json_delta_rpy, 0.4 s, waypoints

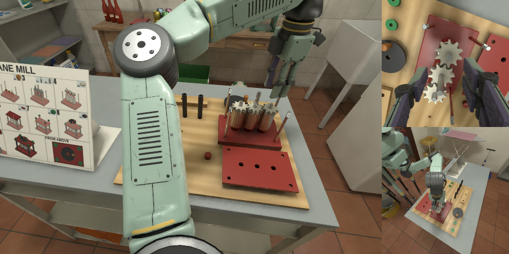R 642 -327 210, 0 0 -100, -100 -1 0, 47. Base. Head -10 45. Camera 236 -14 493, 70 -12 -70, -17 -99 0

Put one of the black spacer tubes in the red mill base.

{"arm": {"position": {"x": 42.2, "y": 80.8, "z": 13.0}, "rotation": {"roll": 0.2, "pitch": 0.0, "yaw": -4.9}, "grip": 0.29}, "base": {"forward": -0.1, "left": 0.2, "turn_left": 0.0}}
